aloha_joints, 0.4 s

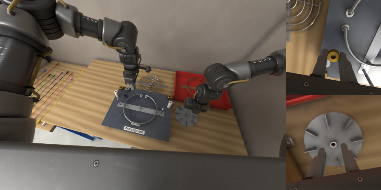R joints 103 37 -125 133 -63 -9 11, 381 -263 46, 0 0 -100, -18 -98 0, 32. L joints 110 10 -113 104 -66 15 83, 493 79 139, 1 0 -100, -98 18 -1, 23. Torso joints 748. Base. Head 3 55. Camera 122 4 583, 57 3 -82, 5 -100 0
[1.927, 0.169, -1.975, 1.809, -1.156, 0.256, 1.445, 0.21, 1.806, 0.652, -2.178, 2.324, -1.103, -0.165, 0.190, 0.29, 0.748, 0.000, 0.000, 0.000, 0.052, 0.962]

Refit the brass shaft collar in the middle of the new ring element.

[1.956, 0.103, -1.870, 2.063, -1.166, 0.218, 1.767, 0.15, 1.808, 0.652, -2.178, 2.326, -1.103, -0.164, 0.191, 0.28, 0.747, 0.000, 0.000, 0.000, 0.052, 0.961]
